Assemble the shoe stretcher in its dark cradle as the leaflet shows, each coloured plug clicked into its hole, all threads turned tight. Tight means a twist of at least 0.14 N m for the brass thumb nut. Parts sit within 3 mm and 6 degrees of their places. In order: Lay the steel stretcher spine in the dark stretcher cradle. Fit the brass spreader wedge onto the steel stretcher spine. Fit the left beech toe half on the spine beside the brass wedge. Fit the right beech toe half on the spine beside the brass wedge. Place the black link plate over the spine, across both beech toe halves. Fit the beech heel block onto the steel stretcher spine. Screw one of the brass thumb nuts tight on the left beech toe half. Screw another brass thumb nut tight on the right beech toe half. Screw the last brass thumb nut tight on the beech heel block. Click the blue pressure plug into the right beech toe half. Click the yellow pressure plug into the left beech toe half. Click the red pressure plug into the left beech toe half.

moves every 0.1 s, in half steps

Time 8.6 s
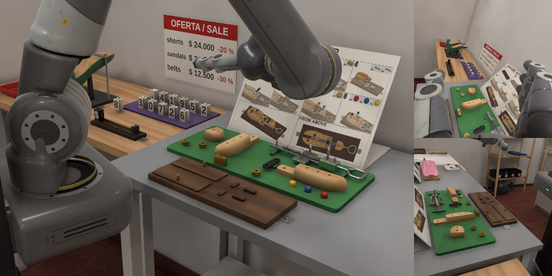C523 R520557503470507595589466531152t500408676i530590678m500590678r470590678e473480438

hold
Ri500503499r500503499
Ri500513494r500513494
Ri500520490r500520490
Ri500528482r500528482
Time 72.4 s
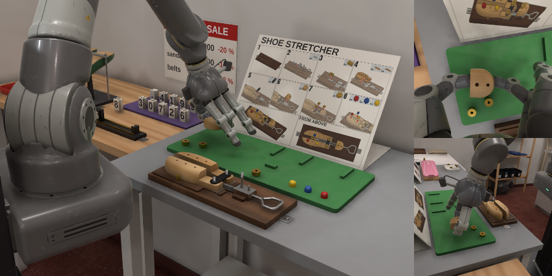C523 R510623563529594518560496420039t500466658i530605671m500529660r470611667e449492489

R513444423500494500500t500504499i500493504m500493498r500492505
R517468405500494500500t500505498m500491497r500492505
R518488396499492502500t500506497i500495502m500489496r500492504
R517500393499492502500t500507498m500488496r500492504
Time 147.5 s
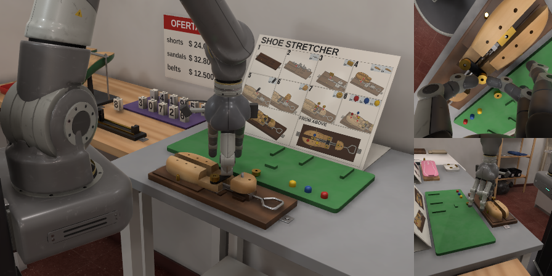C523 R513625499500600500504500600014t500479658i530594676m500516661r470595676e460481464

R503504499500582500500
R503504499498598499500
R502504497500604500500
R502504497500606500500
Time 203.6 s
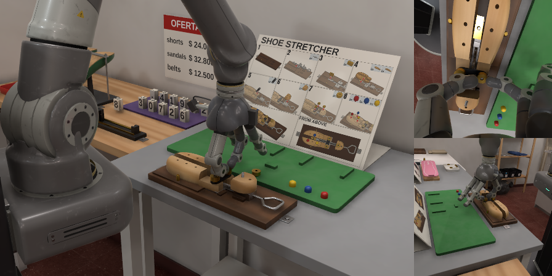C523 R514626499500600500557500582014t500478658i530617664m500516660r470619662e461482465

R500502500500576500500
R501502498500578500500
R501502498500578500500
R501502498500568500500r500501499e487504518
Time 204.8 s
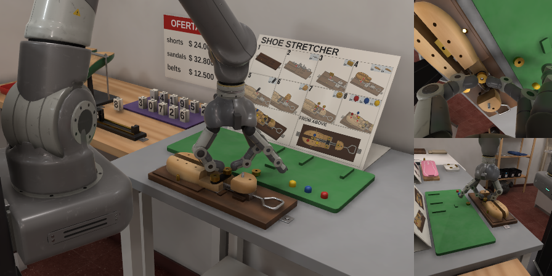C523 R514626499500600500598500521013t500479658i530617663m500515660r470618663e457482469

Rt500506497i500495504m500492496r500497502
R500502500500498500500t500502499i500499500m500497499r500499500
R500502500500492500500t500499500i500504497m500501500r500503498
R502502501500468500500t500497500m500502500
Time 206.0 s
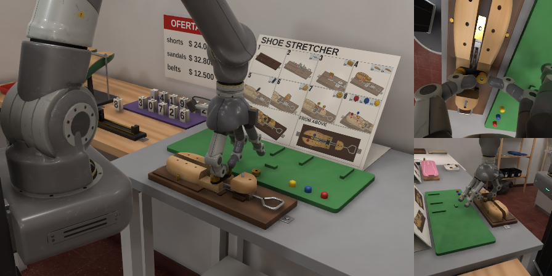C523 R514626499500600500550500587020t500476657i530616664m500519660r470617663e461482465

Rt500505501i500508493m500496500r500507493
Rm500495500
Ri500507494
Rt500501500m500495500
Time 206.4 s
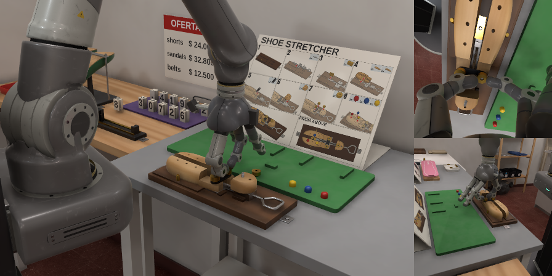C523 R514626499499600500550501587014t500479658i530623658m500516660r470619662e461482464

R500502500501500498500t500502499i500501500m500496498r500505496
Rt500502498i500497503m500495497r500503497
R500502500500506500500t500504498i500495505m500495497r500502498
R500502500500532500500
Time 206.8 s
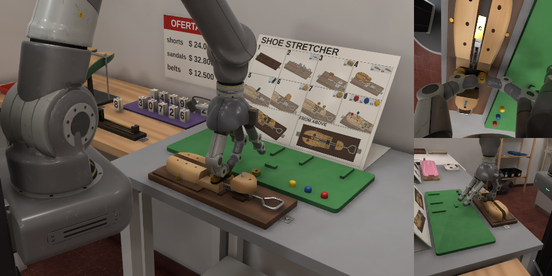C523 R514626499500600500551500586014t500479658i530622659m500515660r470619662e461482464

R500502500500560500500i500496503r500501499
R500502500500572500500i500499501
R501502498500574500500
R501502498500576500500i500498501m500493497r500502498
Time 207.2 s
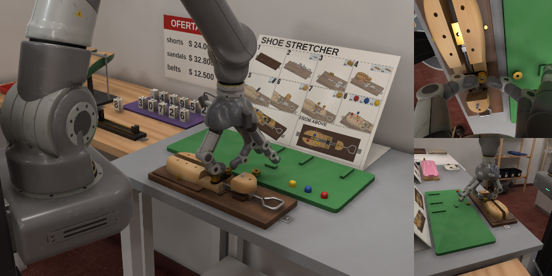C523 R514626499500600500585500552014t500478658i530620661m500516660r470617664e459482466

R500502500500570500500t500505498i500499501e486504519
R499502502500544500500
Rt500506498i500497502m500492497r500503498
R500502500t500506497i500498501m500491496r500503498
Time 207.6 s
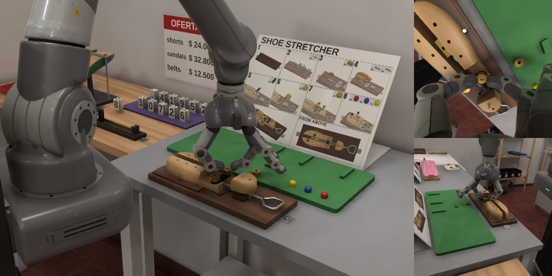C523 R514626499500600500598500521014t500479658i530618663m500515660r470615666e457482469

hold
R500500500t500507496i500496503m500490495
Rt500508496i500493505m500489494r500499500
hold
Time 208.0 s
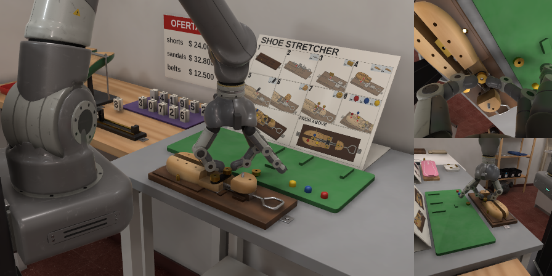C523 R514626499500600500598500521013t500479658i530613666m500515660r470616665e457482468

Rt500509496m500487494r500499501
Rt500508496i500497501m500489494r500503498
R500502500500500500500t500503499i500501500m500495498r500503498
R500502500500496500500t500499500i500502499m500501500r500501499
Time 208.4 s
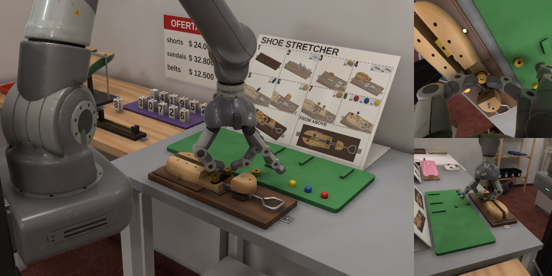C523 R514626499500600500598500521013t500479658i530609669m500515660r470614666e457482468

R502502501500472500500t500498500m500502500
R501502503500444500500t500496500m500504500
R500502500500428500500r500499501
R500502500500424500500m500502500r500498502
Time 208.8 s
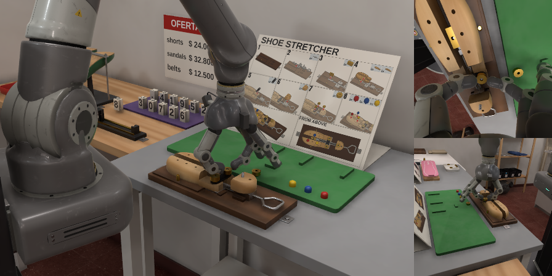C523 R514626499500600500583500555019t500476658i530611668m500518660r470614666e459482467

R500500500500424500500r500499501
R499502497500426500500r500501499
R498502499500450500500t500498501
R500502500500480500500r500501499
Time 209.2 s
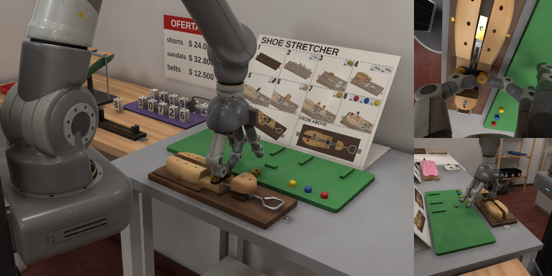C523 R514626499500600499546501589020t500476657i530611668m500519660r470612668e461482464

Rt500498501
Rt500503501i500514489m500498500r500511491
Rt500506500m500495500r500514488
hold
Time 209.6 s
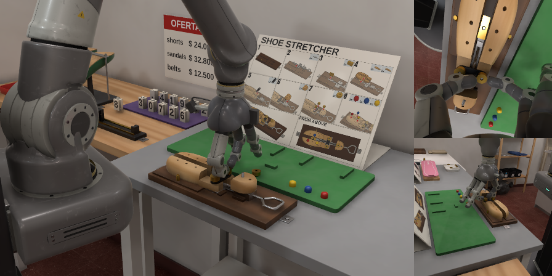C523 R514626499500600499544501590017t500477658i530621661m500517660r470615665e461482465

Rt500505500m500495500
R500500500t500501499i500501499m500497499
Rt500502498i500498501m500495497r500504496
R500502500501502498500t500504498i500497502m500494497r500503497
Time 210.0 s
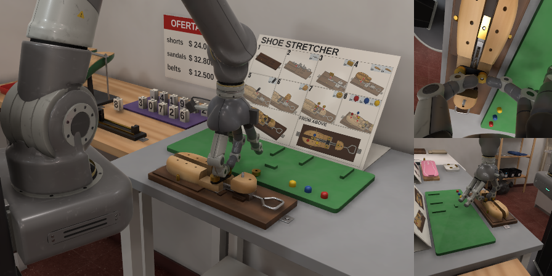C523 R514626499500600500545501590014t500479658i530624658m500516661r470618662e461482464

R500502500501528498500i500496504r500502498
R500500500500558500500i500494505r500502498
R500502500500574500500
R501502498500580500500r500503497
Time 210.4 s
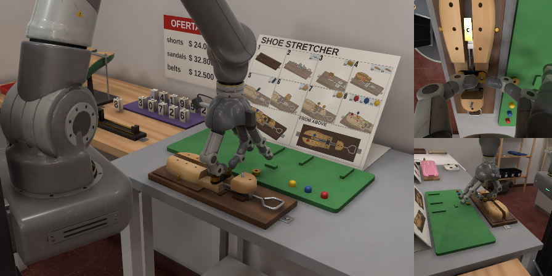C523 R514626499500600500573500568014t500478658i530618663m500516660r470615665e460482465

R500504500500580500500i500497502
R500504500500578500500m500493497e487504520
R500502500500554500500t500505498r500505496
Rt500504498i500499501m500495498
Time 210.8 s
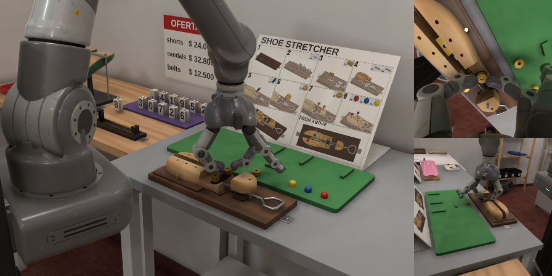C523 R514626499500600500597500522013t500479658i530615665m500515660r470614666e457482468

Rm500494497
hold
Ri500499501r500503498
Rt500502499i500499500m500497499r500501499
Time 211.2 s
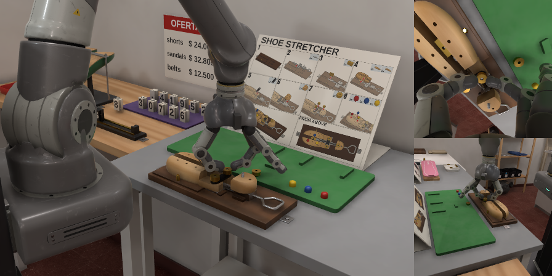C523 R514626499500600500598500521013t500479658i530614665m500515660r470617664e457482469

R502502501500496500500t500499500i500500499m500501500r500499500
R501502503500474500500t500498500i500501499m500502500r500499501
R499502502500448500500t500496500m500504500r500498502
R500502500500432500500r500497503
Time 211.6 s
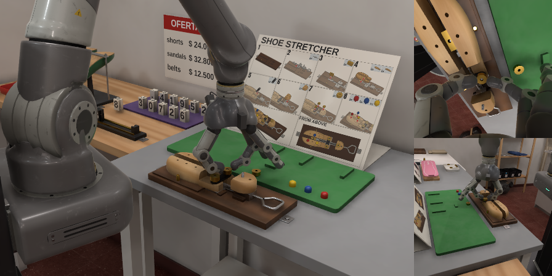C523 R514626499500600500588500547018t500476658i530615664m500518660r470616665e458482468

R500500500502428501500r500499501
R500500500502428501500t500501500i500503498m500502500r500504497
R501502498500428500500m500502500
R501502498500452500500
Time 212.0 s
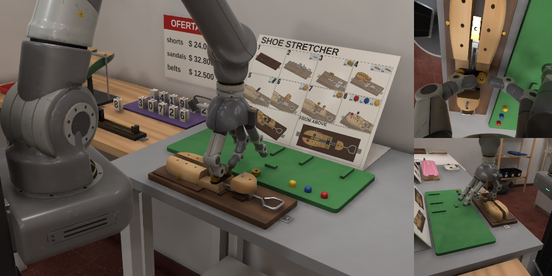C523 R514626499500600500552500585020t500477657i530618663m500520660r470617663e461482465

R500502500500482500500t500500501
hold
Rt500503501i500507494m500498500r500507494
Rt500505500m500495500
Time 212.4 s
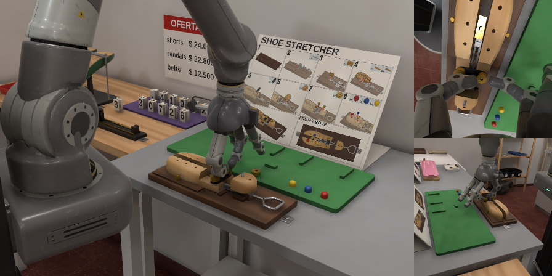C523 R514626499500600500549501587019t500478658i530621660m500520660r470621660e461482465

hold
Rt500499500m500495500
Rm500499500
Rt500503498i500498501m500495497r500499501
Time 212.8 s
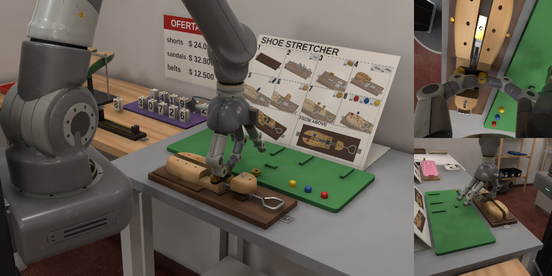C523 R514626499500600500549501587014t500478658i530624657m500516660r470625657e461482464

R500502500501502498500i500496504r500497502
R500500500501526498500i500495505m500496498r500496503
R500500500500556500500i500495504
R500502500500572500500i500497502r500495504
